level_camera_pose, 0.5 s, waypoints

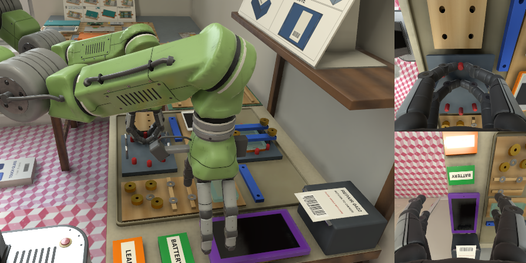R 36 392 403, 1 100 0, -21 0 98, 126, tips 18 -74 147, 18 74 147, -18 74 147, -18 -74 147. L -116 483 754, 1 100 1, 99 -1 17, 6, tips 19 11 145, 18 -10 145, -18 -5 143, -18 6 143. Base. Camera 512, 3 52 85, 100 -5 0
R509598351501600500479500598126t500500500i500500500m500500500r500500500 L471621439501600501599499517006t500500500i500500500m500500500r500500500 B500500500

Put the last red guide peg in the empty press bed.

R509598351500600500479500598126 L471620439501600500599499517008t500501500i500498500m500499500r500501500
